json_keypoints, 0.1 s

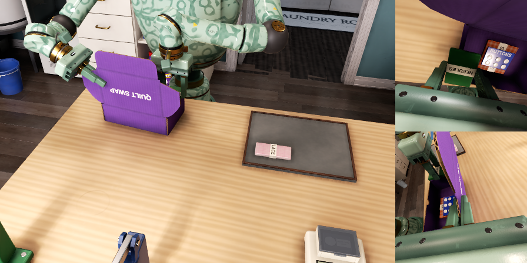R 483 -147 1033, 9 86 -51, 99 -14 -6, 2. L 426 47 989, 1 1 -100, -15 -99 -1, 54. Base. Camera 1326 295 1588, -76 -15 -63, -20 98 1
{"right": {"points": [471.8, -249.6, 1093.7, 472.0, -145.1, 1033.7, 494.1, -148.3, 1032.3]}, "left": {"points": [425.4, 45.6, 1108.6, 420.7, 10.5, 988.1, 431.5, 83.8, 989.1]}, "base": [0.0, 0.0, 0.000]}

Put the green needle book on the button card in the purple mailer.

{"right": {"points": [471.9, -249.5, 1093.7, 472.9, -145.3, 1033.3, 492.8, -148.2, 1032.0]}, "left": {"points": [418.7, -3.0, 1107.9, 414.3, -36.9, 987.6, 424.7, 32.6, 988.2]}, "base": [0.2, 0.0, 0.000]}
